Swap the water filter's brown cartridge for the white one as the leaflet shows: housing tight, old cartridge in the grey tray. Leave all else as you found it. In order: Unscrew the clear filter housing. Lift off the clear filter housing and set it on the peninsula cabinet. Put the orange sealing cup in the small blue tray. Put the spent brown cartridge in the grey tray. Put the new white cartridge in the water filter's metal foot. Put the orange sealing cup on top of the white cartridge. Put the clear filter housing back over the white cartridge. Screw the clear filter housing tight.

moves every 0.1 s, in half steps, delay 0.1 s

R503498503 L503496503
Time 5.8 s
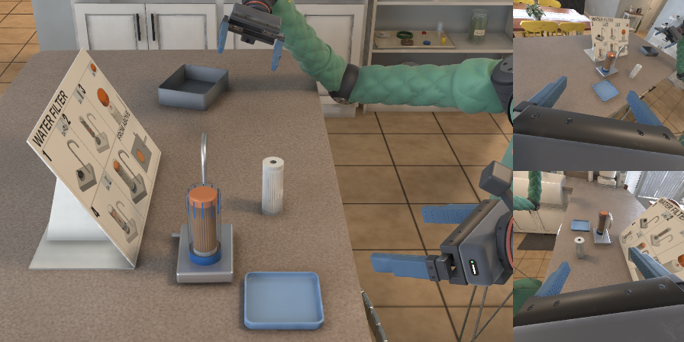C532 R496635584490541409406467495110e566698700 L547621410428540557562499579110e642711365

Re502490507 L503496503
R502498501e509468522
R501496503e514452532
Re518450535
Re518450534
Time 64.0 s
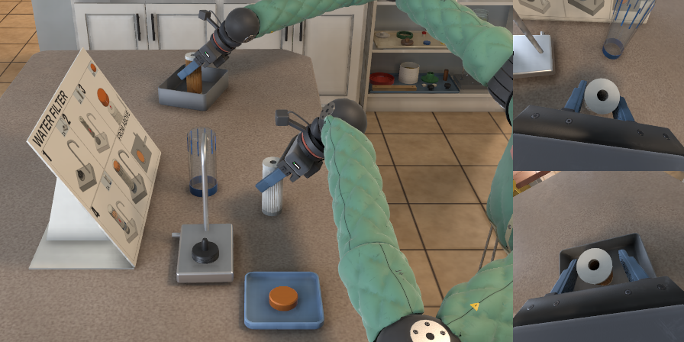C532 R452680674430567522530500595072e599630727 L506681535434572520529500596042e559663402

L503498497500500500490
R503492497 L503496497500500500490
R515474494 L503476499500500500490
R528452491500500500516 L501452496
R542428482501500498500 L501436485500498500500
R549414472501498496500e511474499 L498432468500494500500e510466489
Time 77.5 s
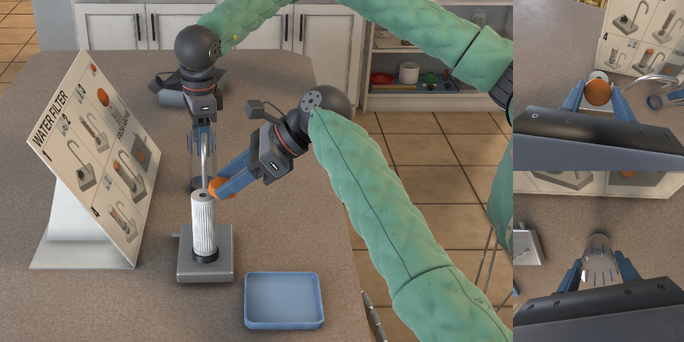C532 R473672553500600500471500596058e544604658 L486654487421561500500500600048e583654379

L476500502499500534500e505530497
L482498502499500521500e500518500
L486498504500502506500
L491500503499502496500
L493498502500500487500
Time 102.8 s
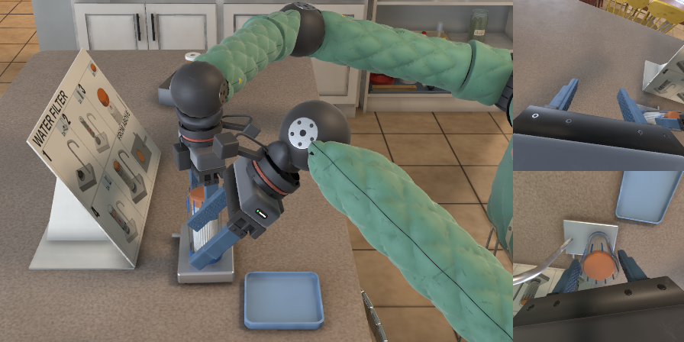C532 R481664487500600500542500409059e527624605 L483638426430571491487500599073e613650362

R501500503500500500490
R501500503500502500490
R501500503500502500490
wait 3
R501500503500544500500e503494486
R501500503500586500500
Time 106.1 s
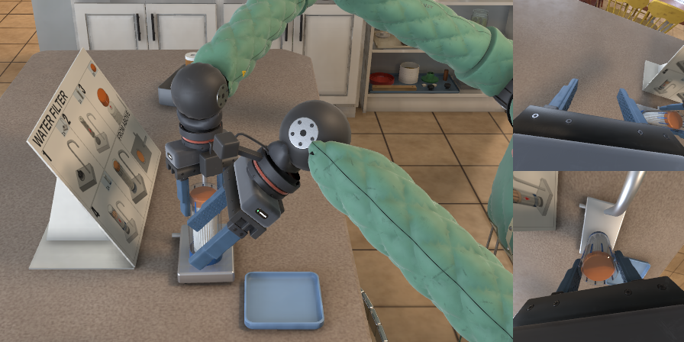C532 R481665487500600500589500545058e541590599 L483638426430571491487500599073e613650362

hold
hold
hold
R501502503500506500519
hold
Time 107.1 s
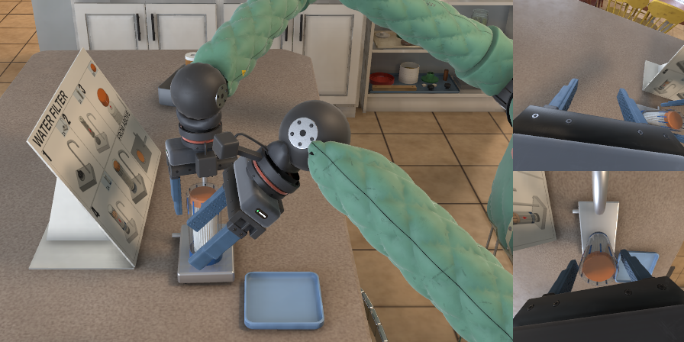C532 R481664488500600500595500530077e542588598 L483638426430571491487500599073e613650362

R503410503
R507406504499496504500
R514422509497492508500
R521444518493486515500
R531464527491480520500
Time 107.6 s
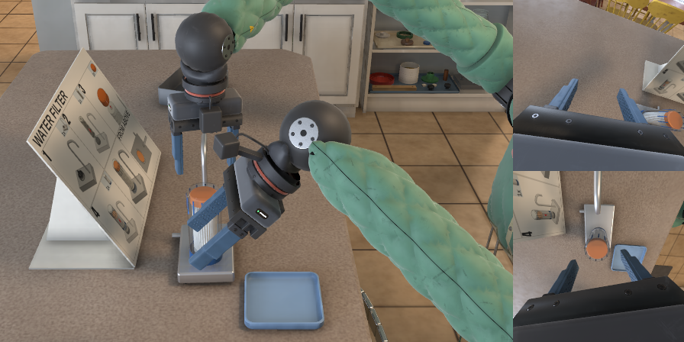C532 R482644488496600499594504533077e547580600 L483638426430571491487500599073e613650362

R540478532489476526500
R544484532488474530500
R548486533487472532500
R548486533488472530500
R543488529489472526500e522484560
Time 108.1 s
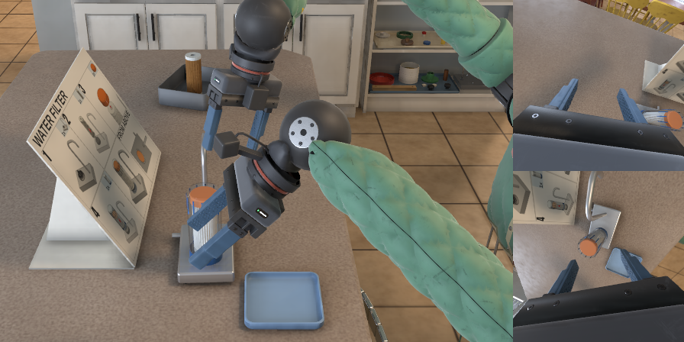C532 R493639496473595485580531552077e555570619 L483638426430571491487500599073e613650362

R538488525490476522500e517490550
R529490520492482518500
R520492515496488513500
R513496511497494508500
hold
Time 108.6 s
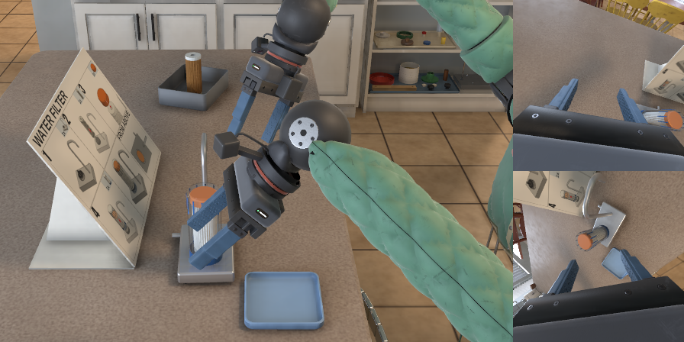C532 R500637501461588474563547562077e561566634 L483638426430571491487500599073e613650362

hold
hold
hold
hold
hold
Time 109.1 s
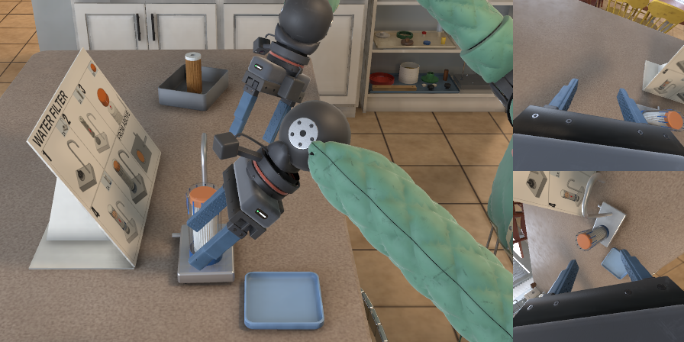C532 R500638501460588473563547562077e562565635 L483638426430571491487500599073e613650362

hold
hold
hold
hold
hold
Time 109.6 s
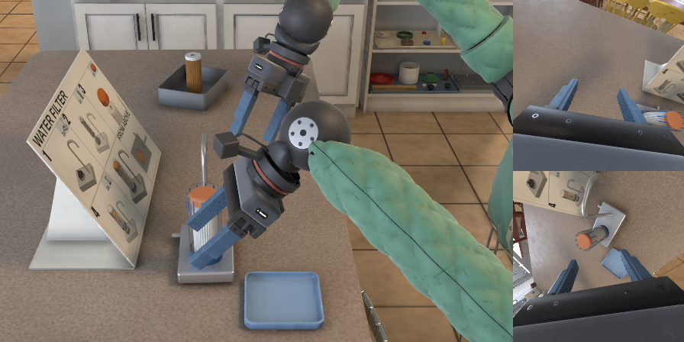C532 R500637501460588473563547562077e562565635 L483638426430571491487500599073e613650362

done
